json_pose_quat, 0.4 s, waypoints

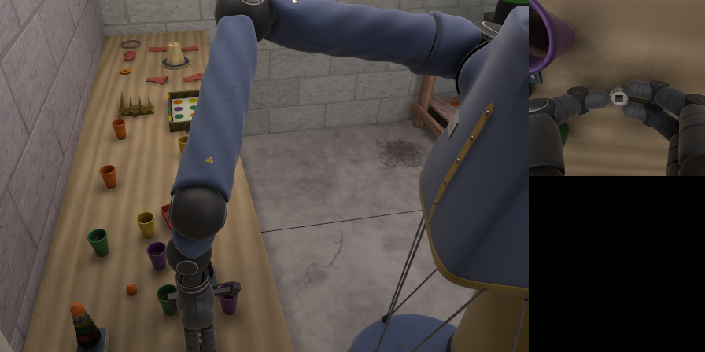R 631 308 749, 0 -1 -100, -33 94 -1, 16, tips 0 -20 158, 15 20 160, -15 19 160. Camera 431 787 1556, 12 -79 -60, -99 -15 1
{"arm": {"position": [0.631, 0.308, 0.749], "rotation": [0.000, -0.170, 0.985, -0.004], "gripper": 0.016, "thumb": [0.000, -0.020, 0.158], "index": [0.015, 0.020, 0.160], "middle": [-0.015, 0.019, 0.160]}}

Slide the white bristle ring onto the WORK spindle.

{"arm": {"position": [0.647, 0.232, 0.884], "gripper": 0.002, "thumb": [0.000, -0.016, 0.157], "index": [0.015, 0.016, 0.159], "middle": [-0.015, 0.016, 0.159]}}
